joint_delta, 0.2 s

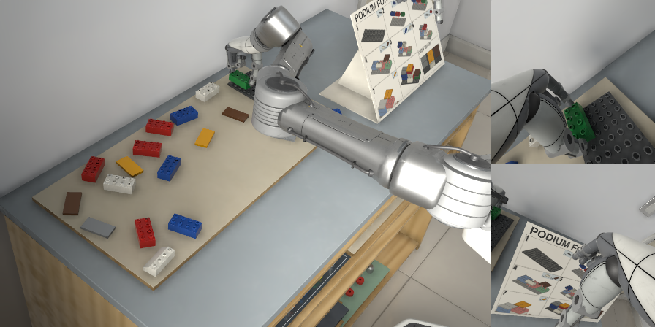R joints 84 60 -40 101 -108 100 -128, 610 -178 299, 0 0 -100, 100 0 0, 104, tips 9 -10 133, 25 112 135, 7 113 135, -11 113 131. L joints 79 37 -78 71 52 -69 75, 852 166 52, 0 1 -100, -96 -27 0, 39, tips 12 -13 134, 16 -87 135, 7 -48 68, -11 -46 60. Torso joints 574. Base. Camera -295 985 979, 60 -45 -66, -54 -84 9

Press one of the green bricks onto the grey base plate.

L496499498496499501496485t500484498i502515498m500500500r500501501 B500500500
